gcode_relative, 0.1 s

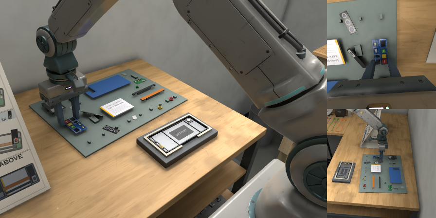R 634 145 24, 1 0 -100, -8 100 0, 35. Camera 33 378 479, 59 -58 -56, -67 -74 7

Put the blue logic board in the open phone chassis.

G91 G1 X-0.4 Y0.1 Z1.5 A0.0 B0.0 C0.0 S32.1
